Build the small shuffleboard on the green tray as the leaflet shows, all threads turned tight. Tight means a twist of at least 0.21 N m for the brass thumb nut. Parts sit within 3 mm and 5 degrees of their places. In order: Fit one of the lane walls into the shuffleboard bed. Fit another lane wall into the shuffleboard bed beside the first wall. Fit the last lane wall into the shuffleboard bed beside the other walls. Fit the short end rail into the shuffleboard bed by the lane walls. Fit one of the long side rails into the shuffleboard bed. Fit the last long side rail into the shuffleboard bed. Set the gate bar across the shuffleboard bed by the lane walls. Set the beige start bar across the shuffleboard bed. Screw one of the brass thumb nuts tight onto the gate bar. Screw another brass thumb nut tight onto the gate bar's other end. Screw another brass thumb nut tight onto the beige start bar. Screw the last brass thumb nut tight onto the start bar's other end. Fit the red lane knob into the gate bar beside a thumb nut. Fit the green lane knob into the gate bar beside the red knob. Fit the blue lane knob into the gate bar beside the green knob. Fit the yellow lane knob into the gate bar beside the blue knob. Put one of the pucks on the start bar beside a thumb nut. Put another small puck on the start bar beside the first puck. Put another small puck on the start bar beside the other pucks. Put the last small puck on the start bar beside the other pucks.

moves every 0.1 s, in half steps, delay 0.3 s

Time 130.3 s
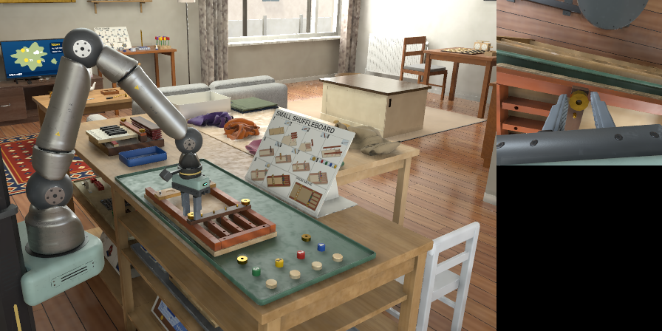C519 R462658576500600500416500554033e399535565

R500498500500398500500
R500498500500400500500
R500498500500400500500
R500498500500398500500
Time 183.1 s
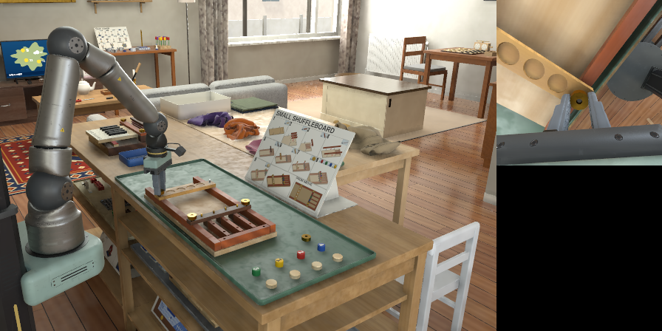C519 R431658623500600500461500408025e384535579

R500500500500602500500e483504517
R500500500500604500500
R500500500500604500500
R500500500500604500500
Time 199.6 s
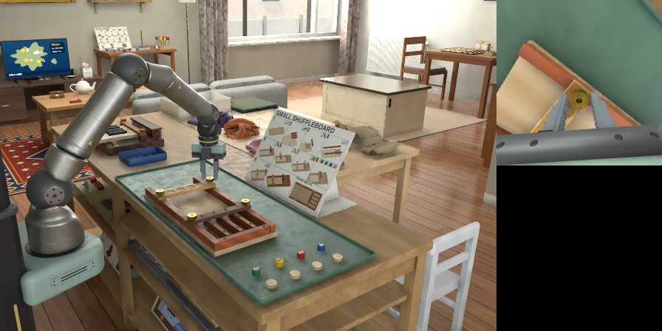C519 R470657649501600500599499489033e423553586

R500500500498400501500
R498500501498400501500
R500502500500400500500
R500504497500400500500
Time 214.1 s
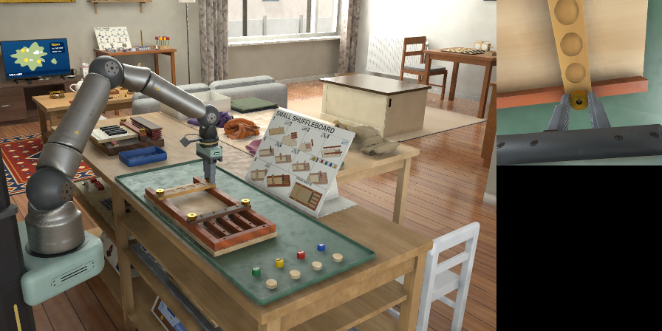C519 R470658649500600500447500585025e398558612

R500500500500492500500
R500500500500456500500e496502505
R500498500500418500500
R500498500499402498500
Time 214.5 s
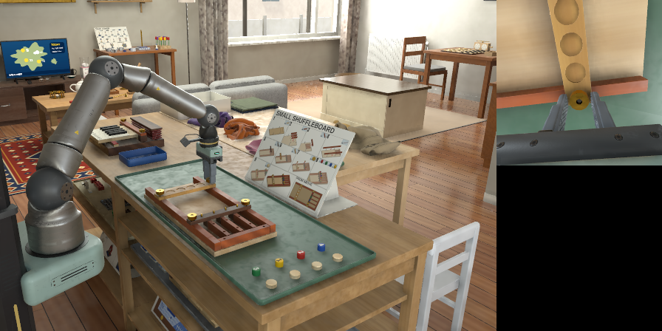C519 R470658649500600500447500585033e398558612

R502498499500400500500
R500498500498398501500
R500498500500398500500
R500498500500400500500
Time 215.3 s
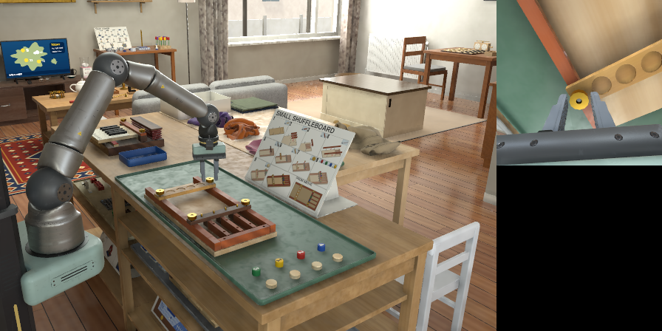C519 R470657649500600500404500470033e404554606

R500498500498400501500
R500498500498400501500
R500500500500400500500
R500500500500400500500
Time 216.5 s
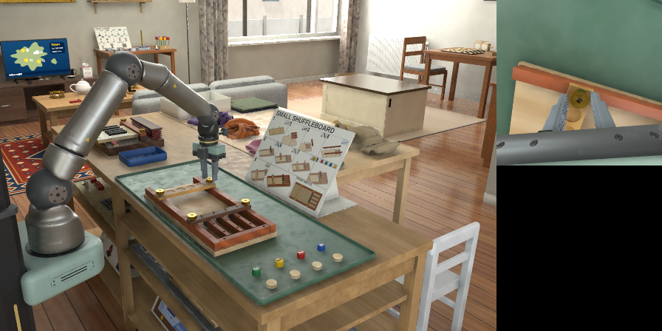C519 R470657649500600500589499454033e417552592

R500500500498400501500
R500502500498400501500
R500502500500400500500
R500502500500400500500
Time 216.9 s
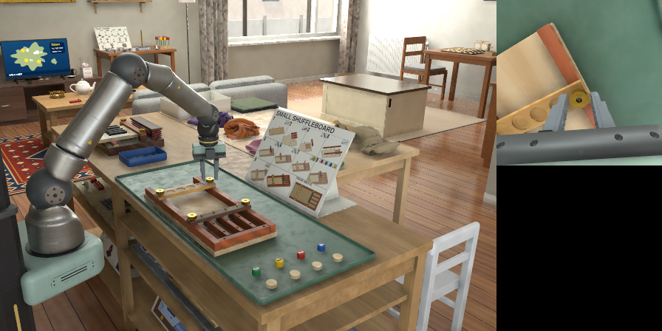C519 R470657649501600500595499530033e422553587

R500502500500398500500
R500502500500398500500
R499502498500400500500
R500504500500400500500e530518473
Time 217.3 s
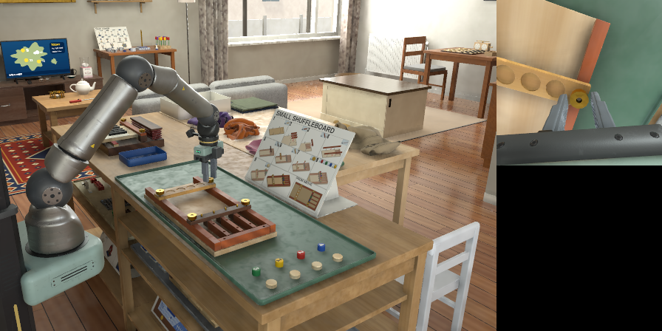C519 R470657649500600500547500588033e427554583

R500502500500406500500
R500500500500444500500
R498500501500482500500
hold
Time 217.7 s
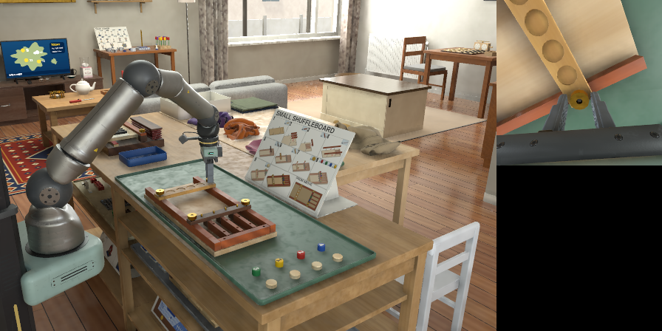C519 R470658649501600500470500595033e433557578

hold
R502500499500500500467
hold
hold
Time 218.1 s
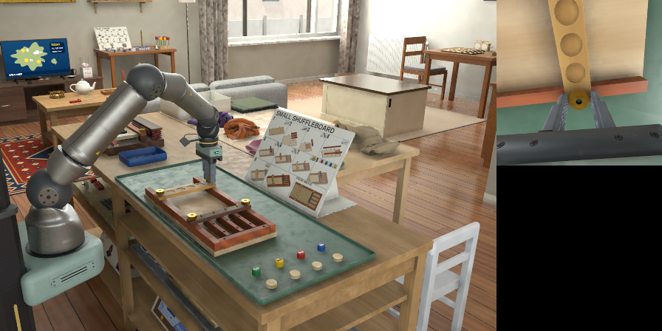C519 R470658649501600500447501585033e435558576

R500500500
R500500500500524500500
R500500500501568502500
R500500500501596502500
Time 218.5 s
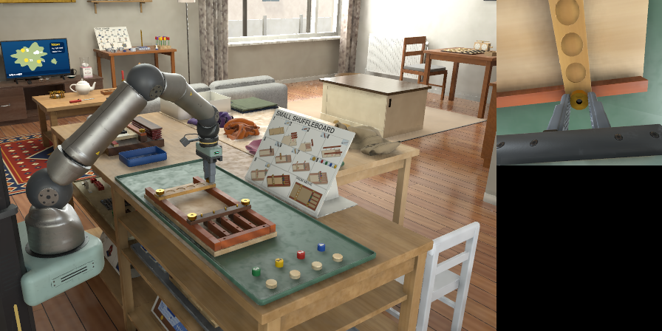C519 R470658649501600500447501585025e435558576

R500500500500602500500
R500500500500602500500
R500500500500604500500
R500500500500604500500
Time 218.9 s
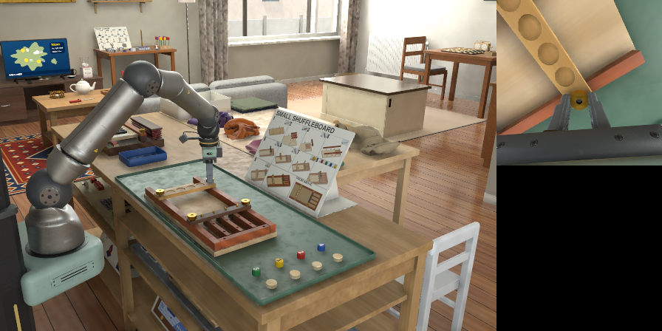C519 R470658649500600500498500600025e432557579

R500500500500604500500
R500500500500604500500
R500500500499604498500
R500500500499604498500
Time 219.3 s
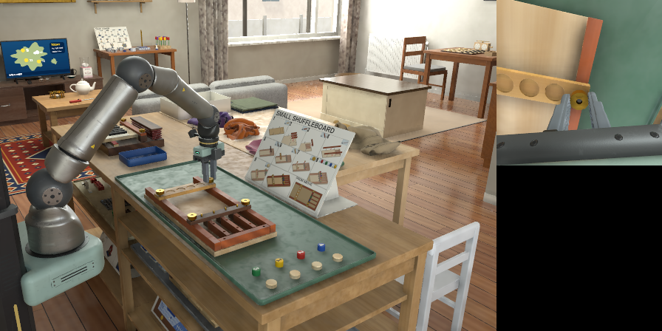C519 R470658649500600500571500570025e426554584

R500500500500602500500
R500500500500602500500
R500500500500604500500
R500500500500604500500
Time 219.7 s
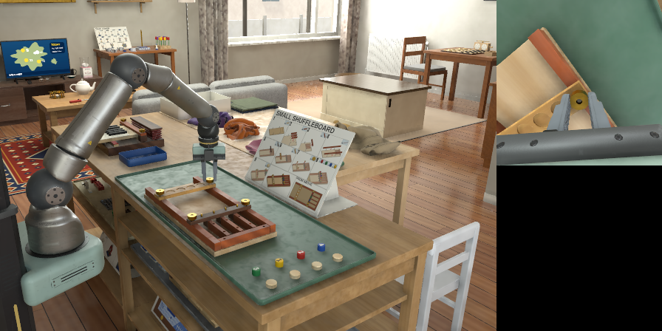C519 R470658649500600500600500497025e421553588

R500500500500604500500
R500500500500602500500
R500500500500604500500e485500516
R500500500500604500500
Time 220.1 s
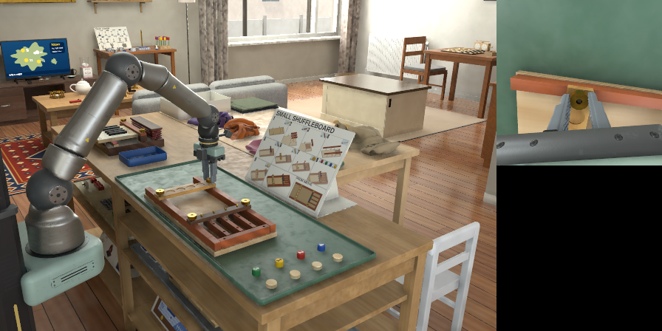C519 R470658649500600500567500426025e416553593

R500500500500604500500
R500500500500604500500
R500500500500604500500
R500500500500602500500
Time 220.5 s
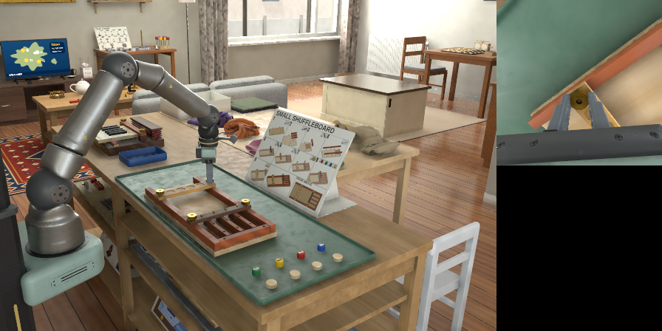C519 R470658649500600500493500400025e412553597

R500500500499602498500
R500500500499604498500
R500500500500604500500
R500500500502604499500
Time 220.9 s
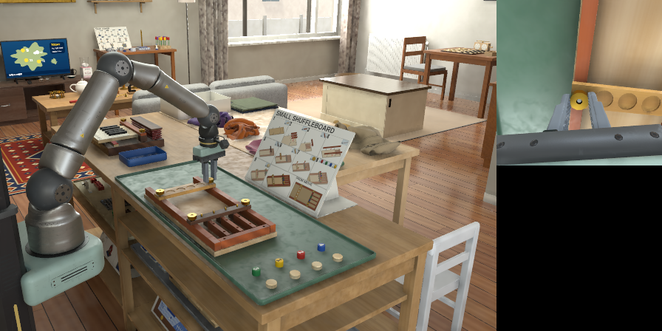C519 R470658649500600500424500436025e408554602

R500500500500604500500
R500500500499604498500
R500500500499604498500
R500500500500590500500
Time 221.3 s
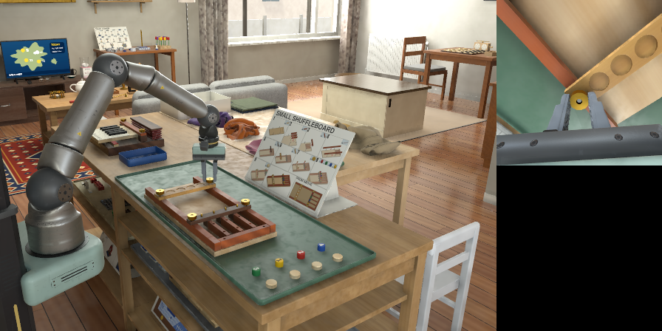C519 R470658649500600500401500511025e403555607

R500500500500570500500
R500502500499558498500e479516525
R499502498499554498500e463534547
R500502500500542500500e459542552
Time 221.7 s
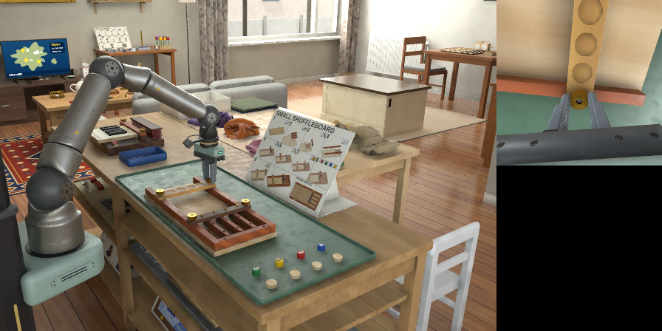C519 R470658649500600500432500574025e399558612

R501502502500522500500
hold
hold
R500502500500502500511
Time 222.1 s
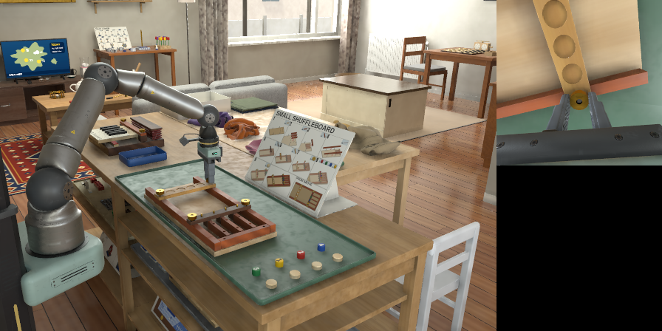C519 R470658649500600500460500592026e392564620

hold
hold
hold
hold
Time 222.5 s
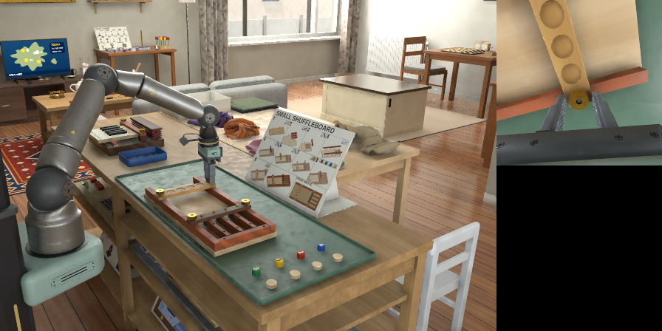C519 R470658649500600500461500592037e391564621

hold
R500480500e491498502
R500462500e486494501
R500460500e487494499
R500466500e490494497
R500478500e494498499
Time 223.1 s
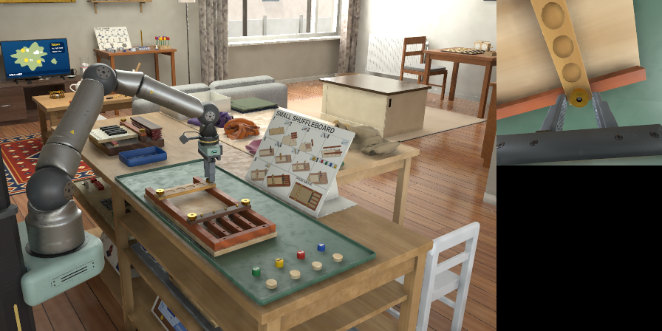C519 R470655649500600500462500592037e390564621

Re497500500
hold
hold
B499499500
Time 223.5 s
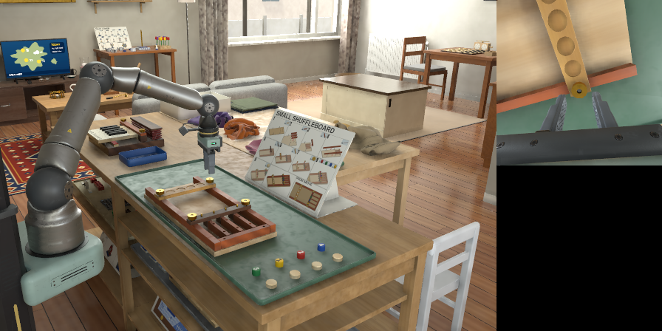C519 R470649649500600500461500592037e388563621

B497492500
B494479500
B490465500
B486454500
B484448500
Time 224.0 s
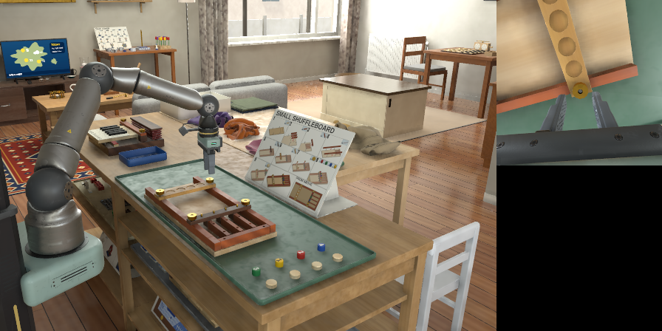C519 R470649648500600500461500592037e389563620

B484448500
B485452500
B488460500
B492472500
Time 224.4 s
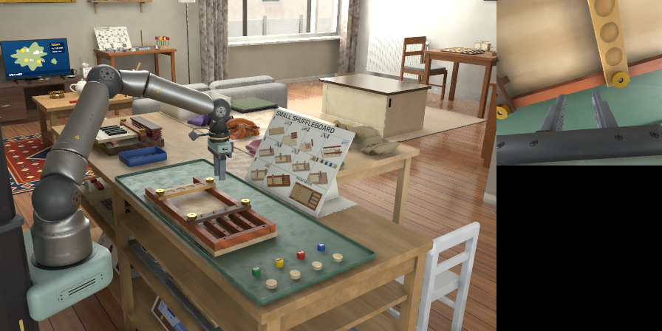C519 R482649632500600500461500592037e400563604

B496488500
hold
hold
hold
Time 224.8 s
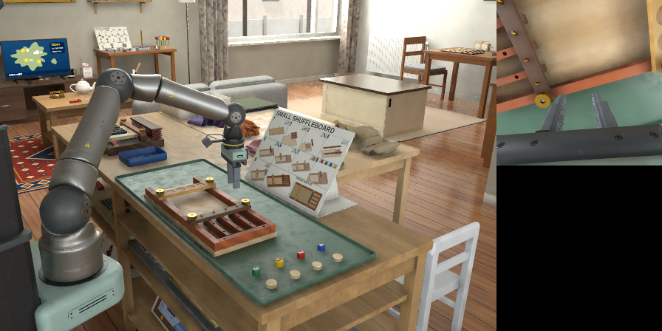C519 R493649616500600500462500592037e411563588

hold
hold
R502470496500494500500
R508446487500484500500
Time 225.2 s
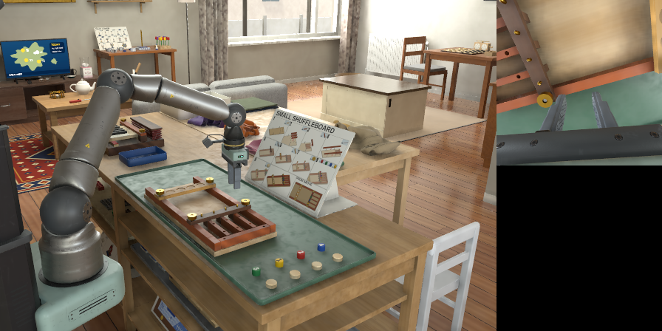C519 R492649616500600500461500592037e411563588

R524456462500452500500
R542480439500418500500
R548492427500404500500
R547496426500400500500
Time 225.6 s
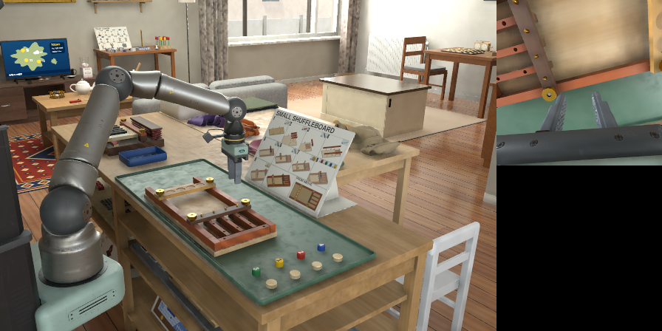C519 R493643614500600500456500590037e411560585

R547500426500400500500
R547500426500402500500
R545500427500402500500
R548500427500402500500
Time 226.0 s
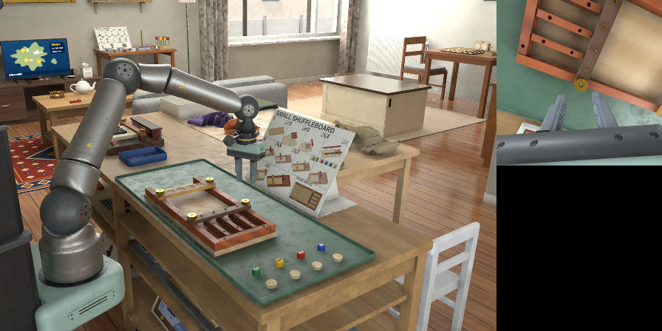C519 R503640599500600500409500541037e421554575

R548500427500402500500
R547500428500402500500
R547498426500402500500
R547500426500402500500
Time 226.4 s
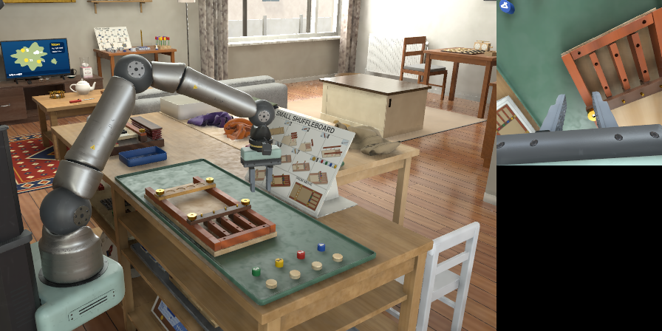C519 R514640583500600500406500466037e431551564

R547502426500400500500e540506460
R547506428500402500500
R547520428500404500500
R545538430500406500500
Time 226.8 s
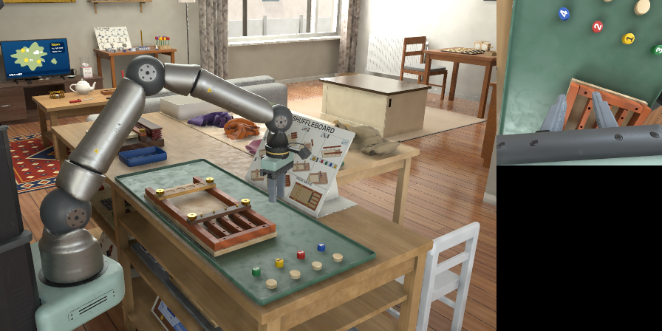C519 R525640567500600500455500411037e441550553

R538560440499420498500
R530576456499440498500
R517578475500464500500
R507564490500484500500
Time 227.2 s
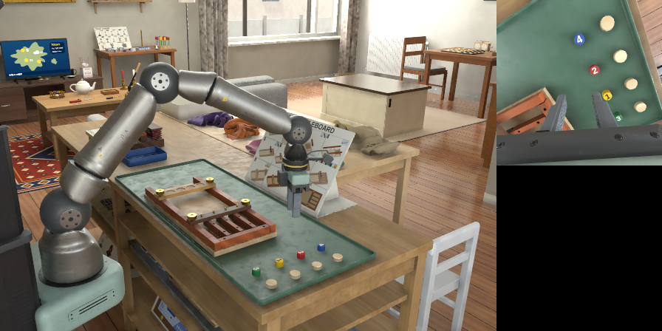C519 R536645551499600500528500404037e452554544

R500536497
hold
hold
hold
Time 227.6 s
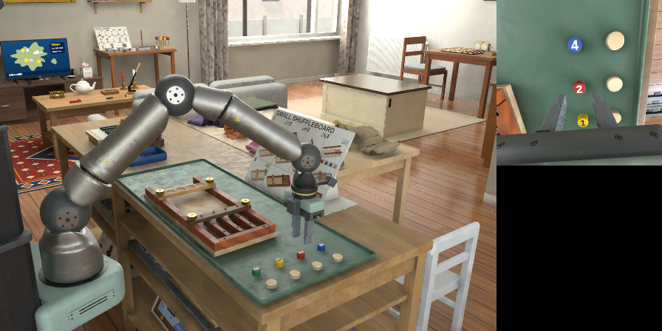C519 R540661544500600500556500417037e460560541

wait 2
R500524500
R498548501502500499500
R498548501
R500532500
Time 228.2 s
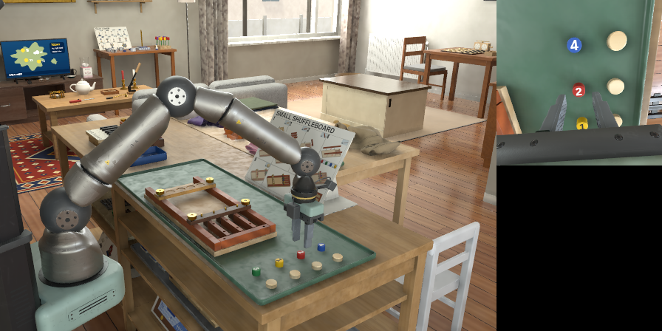C519 R540662544500600500556500417037e460561541

R500518500
hold
hold
R501500502500500500463
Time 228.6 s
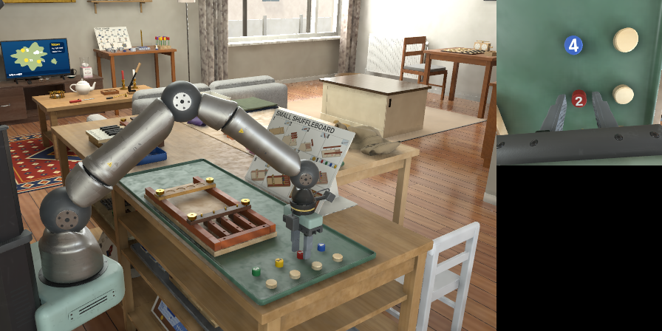C519 R540671544500600500556500417037e463564542

hold
R500500500
hold
hold
